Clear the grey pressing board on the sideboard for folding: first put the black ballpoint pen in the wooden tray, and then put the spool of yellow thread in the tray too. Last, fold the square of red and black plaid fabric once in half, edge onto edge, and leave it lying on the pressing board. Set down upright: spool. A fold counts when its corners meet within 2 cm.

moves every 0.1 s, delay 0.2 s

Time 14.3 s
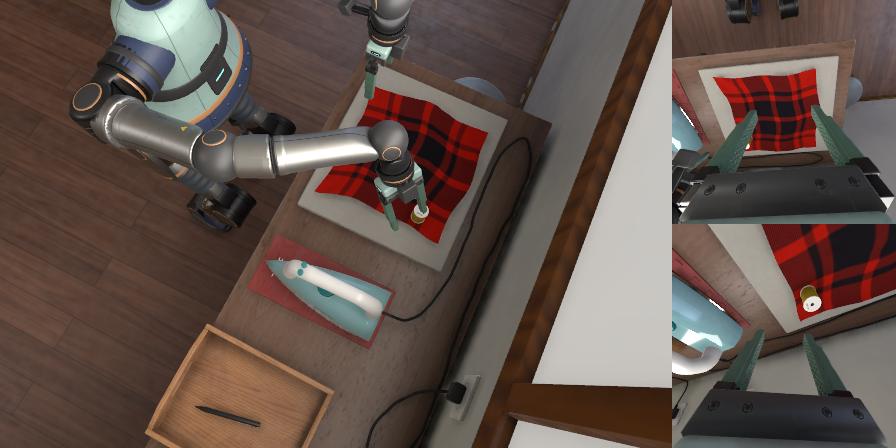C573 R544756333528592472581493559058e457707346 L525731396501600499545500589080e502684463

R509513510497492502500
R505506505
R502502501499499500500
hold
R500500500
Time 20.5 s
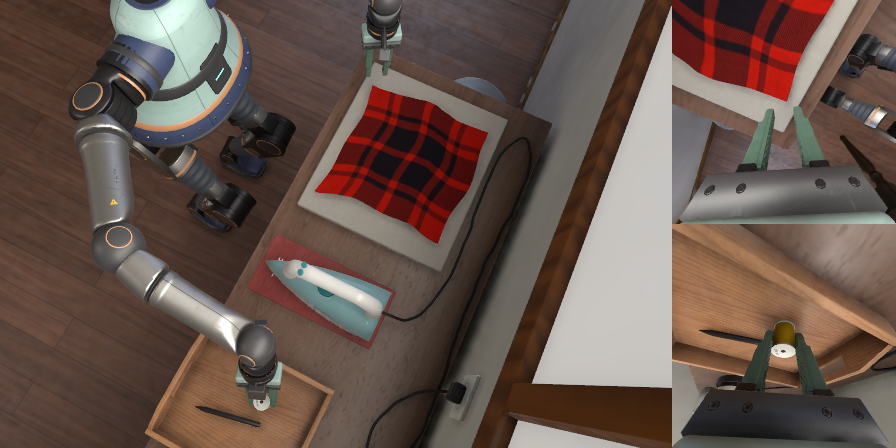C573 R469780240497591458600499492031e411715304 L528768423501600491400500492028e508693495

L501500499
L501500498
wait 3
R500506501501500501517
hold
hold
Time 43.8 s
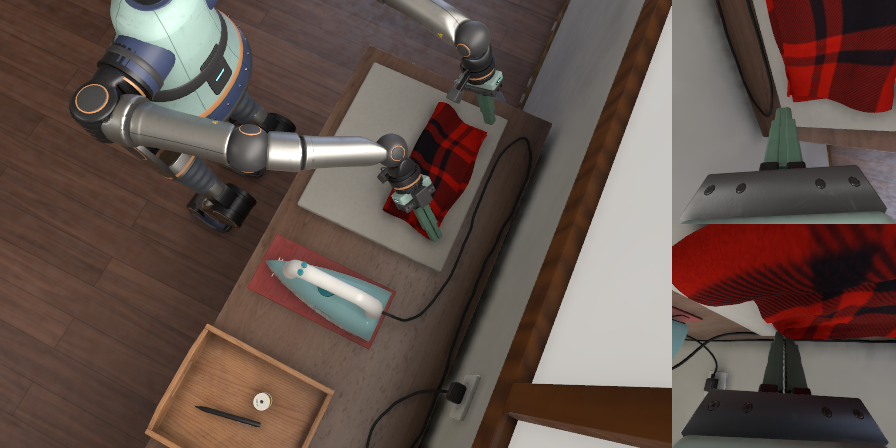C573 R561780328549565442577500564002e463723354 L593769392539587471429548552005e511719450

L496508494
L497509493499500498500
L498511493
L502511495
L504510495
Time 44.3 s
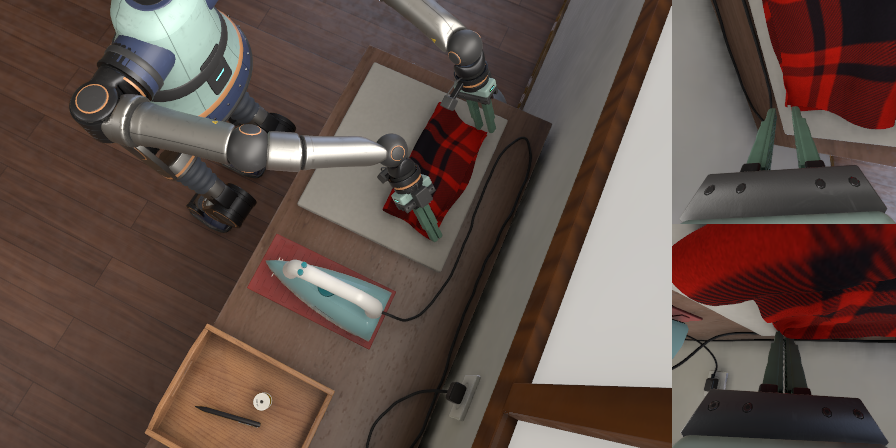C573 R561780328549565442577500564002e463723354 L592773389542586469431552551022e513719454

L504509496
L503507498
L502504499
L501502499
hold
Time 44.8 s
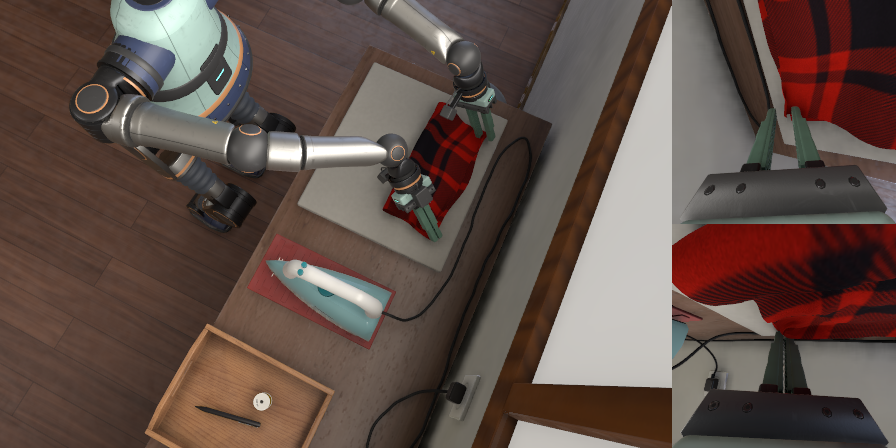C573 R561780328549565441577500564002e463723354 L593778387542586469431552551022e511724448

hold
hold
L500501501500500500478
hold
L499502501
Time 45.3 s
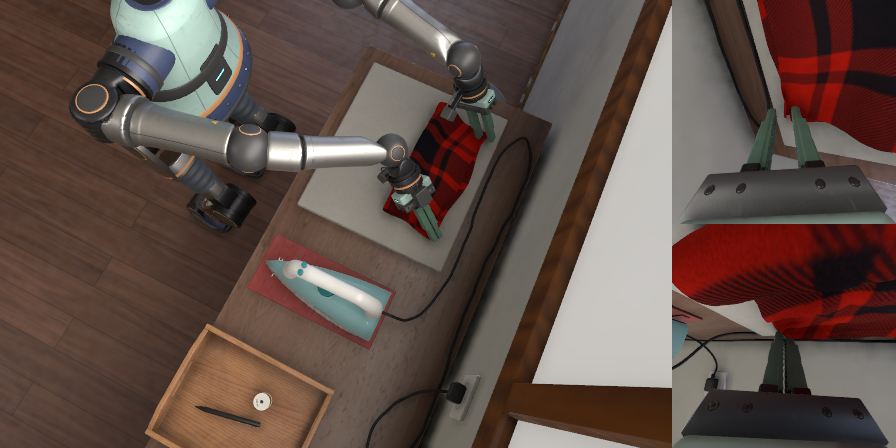C573 R561780328549565442577500564002e463723354 L593778387542585469431552551019e510724447

L498503501
L499502502
L500501502
hold
L499499501
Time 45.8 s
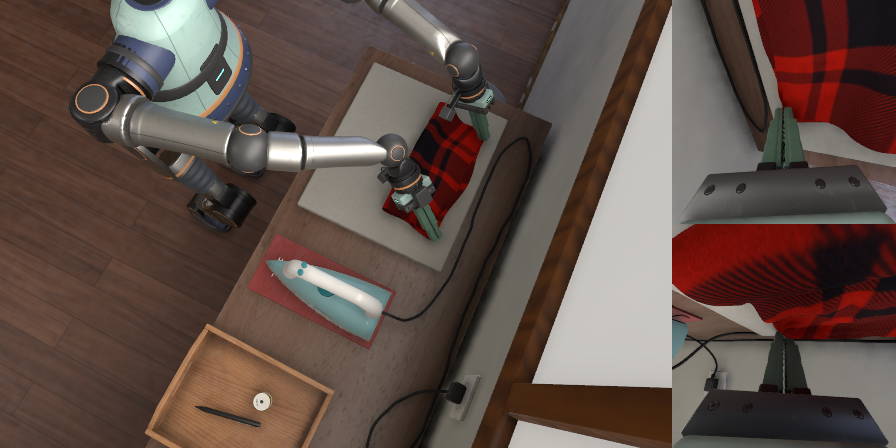C573 R561780328549565442577500564002e463723354 L593779388542585469431552551001e512724450

L498496502
L498493503
L496490504500499500500
L494488506500497500500
L493488508500495500500
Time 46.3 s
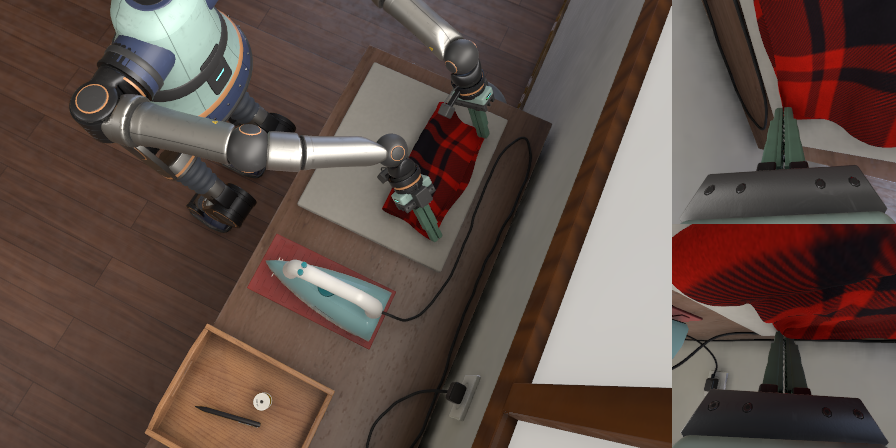C573 R561780328549565442577500564002e463723354 L592776389542585470431552550001e513720455

L493490508500494500500
L494493506500495500500
L496496504500496500500
L498498502
hold
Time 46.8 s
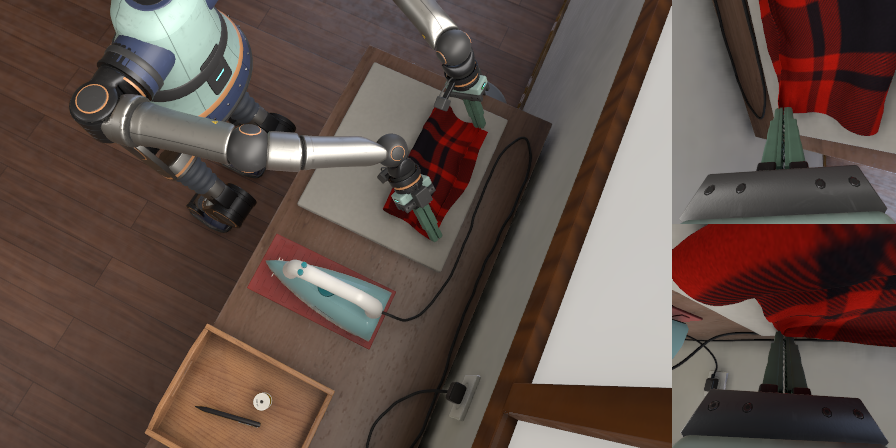C573 R561780328549565442577500564002e463723354 L588772393545585473427552544001e514713462

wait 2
L500501500
L501503499
L503507498
L504510497
L504511498
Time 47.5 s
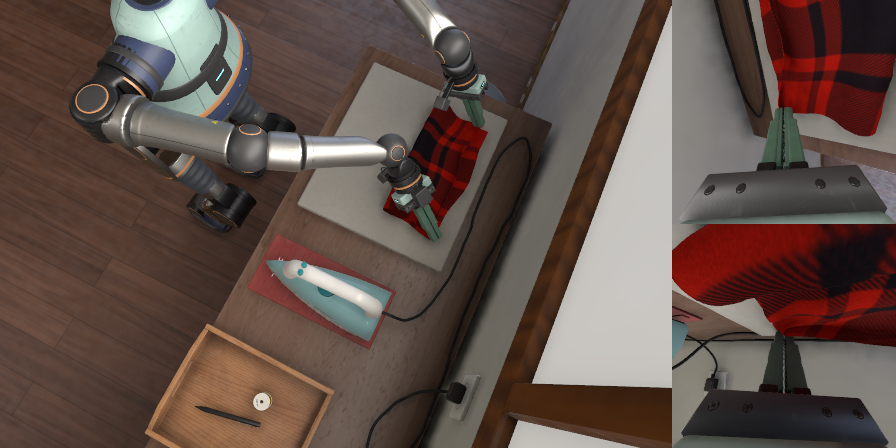C573 R561780328549565442577500564002e463723354 L588772392545585474426552543001e514714461

L505510498
L504509498
L503507498
L502504499
R500500500500500500518 L501502500500500500513
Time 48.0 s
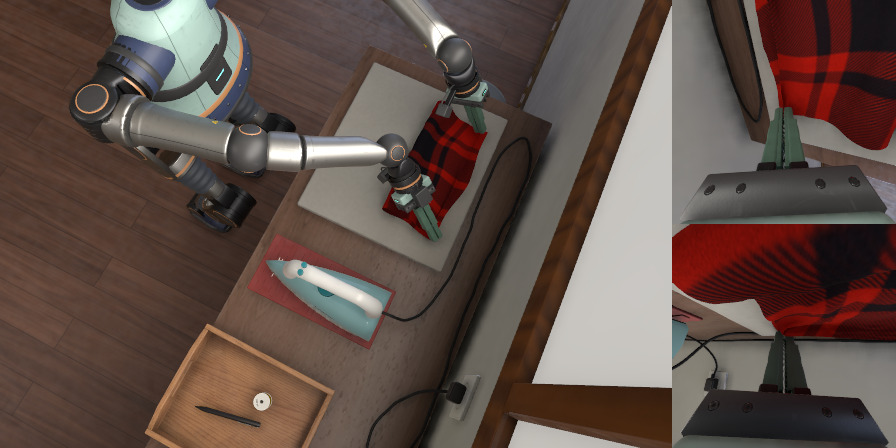C573 R561780328549565442577500564002e463723354 L591778391545585474426552543001e514719457

hold
hold
hold
hold
R500499500
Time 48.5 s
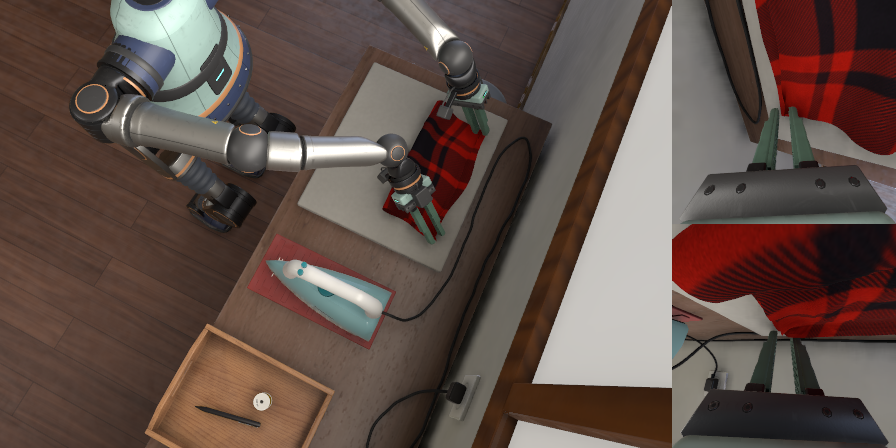C573 R561780328549565442577500564020e463723354 L591779391545585474426552543014e514719457

R499496500
R498490500
R498485501501500501540
R495481501504500503540
R491477501506500505540
R487475502509500508540
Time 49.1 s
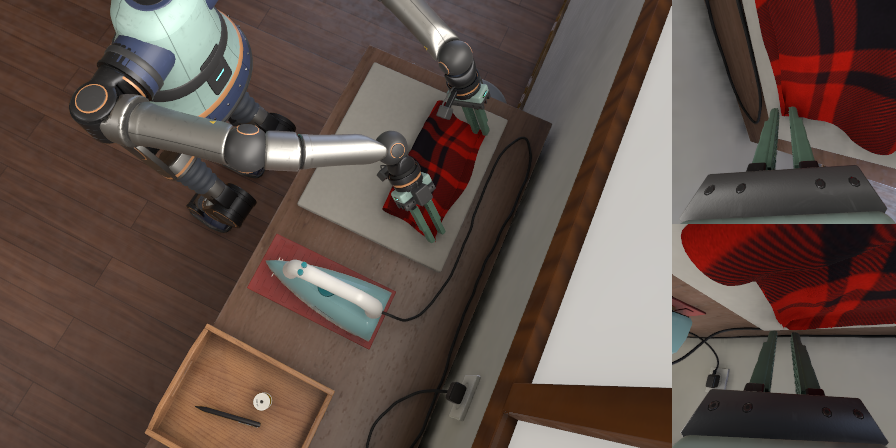C573 R560775328548566442577500564026e462718352 L591779391545585474426552543014e514719457

R485475503511500509540
R486478503510500508500
R489483502507501507500
R493491501504501504500
R497496501502500502500
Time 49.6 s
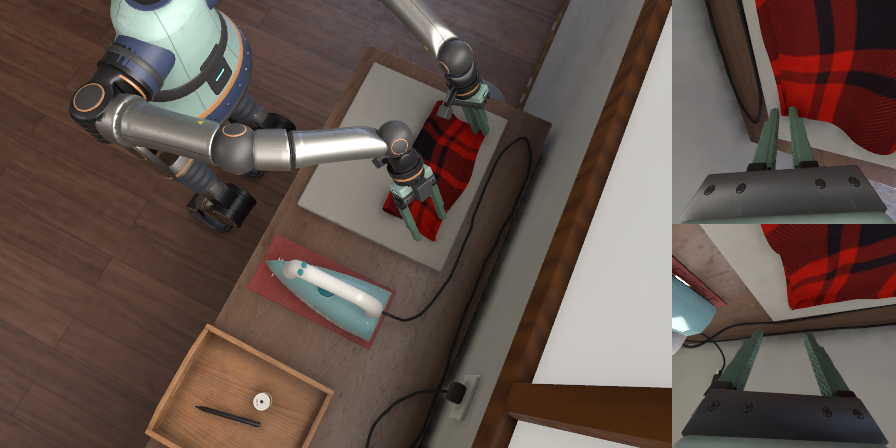C573 R553762329538581455577500564071e459710349 L591778391545585474426552543014e514719457

hold
hold
hold
hold
L501500499
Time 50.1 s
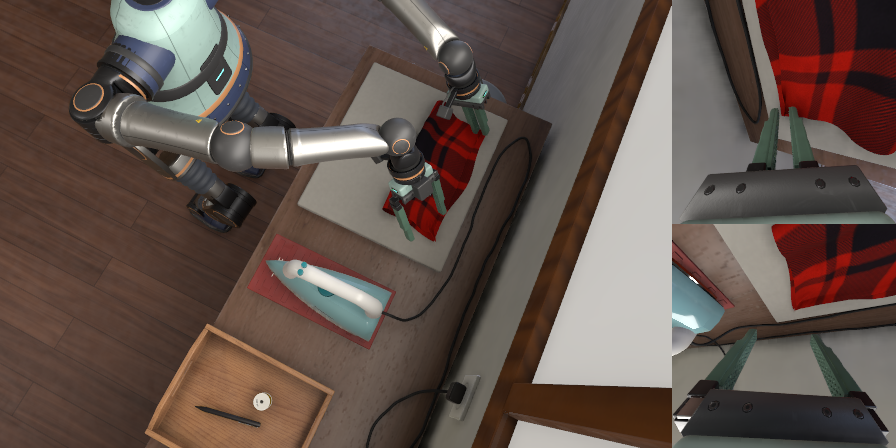C573 R552760329536583457577500564080e459710349 L591778391545585474426552543014e514719457

L502499499
L504498498
L507498497
L508499496
L507501497
L507501497
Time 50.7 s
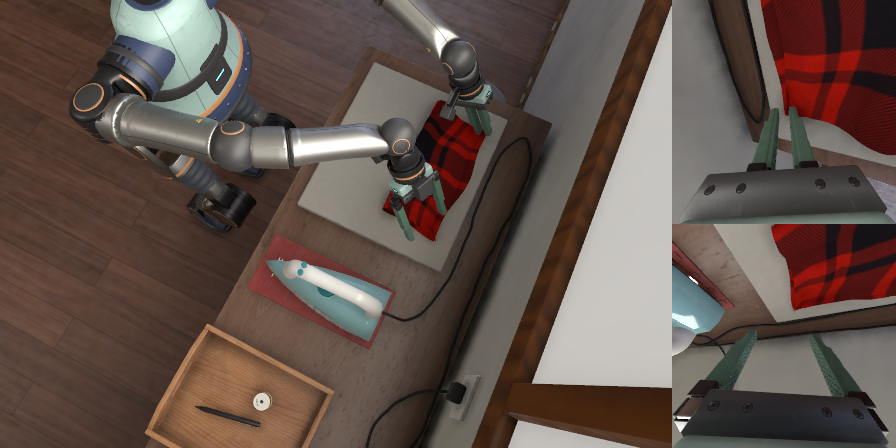C573 R552760329536583457577500564080e459710349 L593778390545585474426552543014e512722451

L504502498
L501501499
L501497501
L500491501
L499484501500500500540
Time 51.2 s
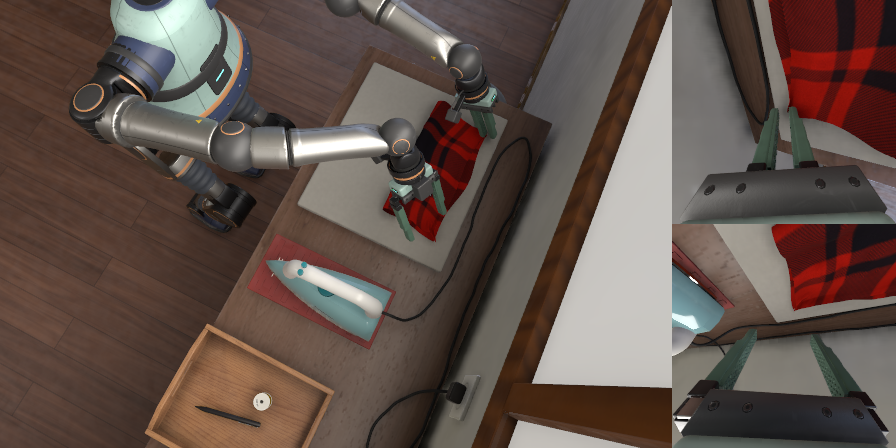C573 R552760329536583457577500564080e459710349 L595778389545585474426552544014e508726443

L496479504500501501540
L494475506501503501540
L491472508501504502540
L489471509501505503540
L490472510501505503536
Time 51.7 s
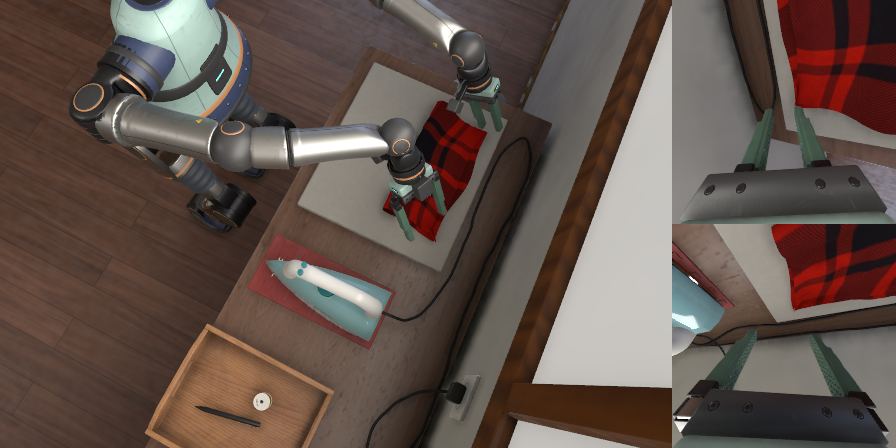C573 R552760329536583457577500564080e459710349 L594768391543586473427551546039e512716452

L491477509502504502500
L493485505
L496491503500502501500
L499496502500501501500
hold
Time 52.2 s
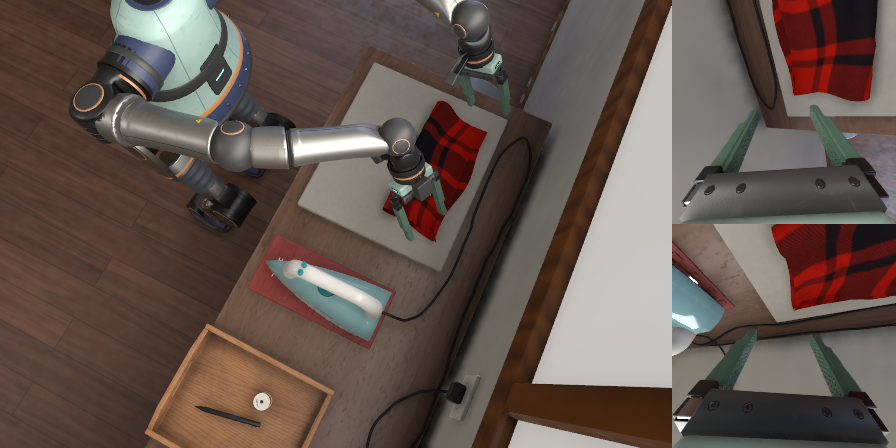C573 R552760329536583457577500564080e459710349 L589756395538588472429547552080e513709459

hold
hold
hold
hold
hold
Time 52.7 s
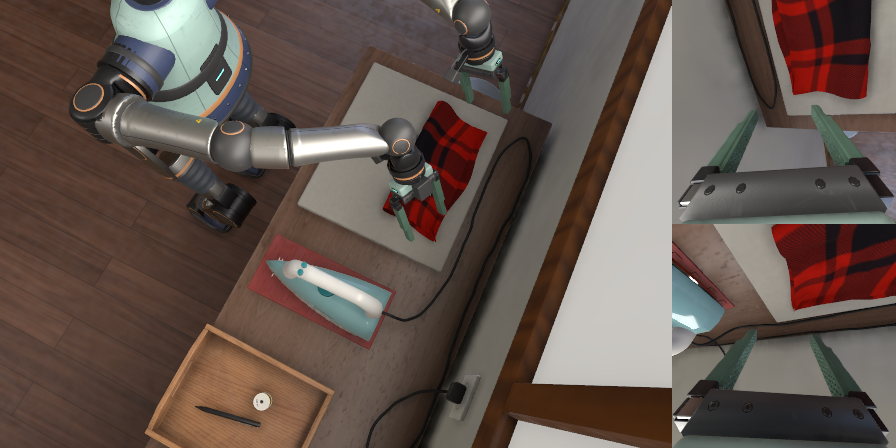C573 R552760329536583457577500564080e459710349 L589755395538588472429547552080e513709459

hold
hold
hold
hold
hold
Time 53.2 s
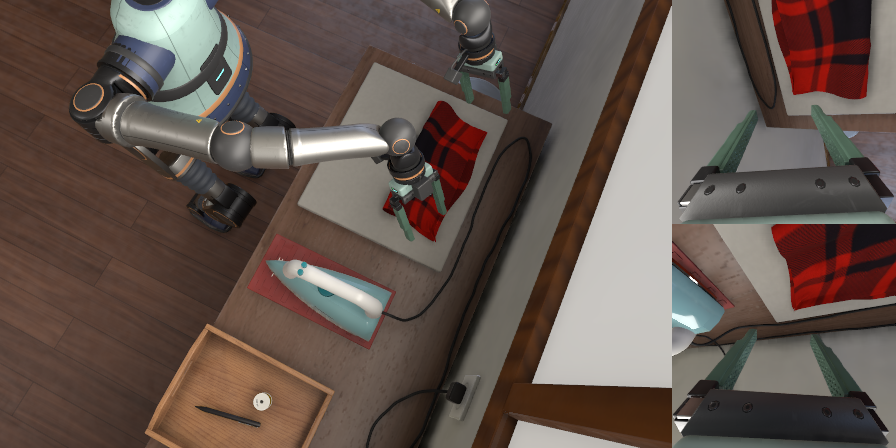C573 R552760329536583457577500564080e459710349 L589755395538588472429547552080e513709459

done
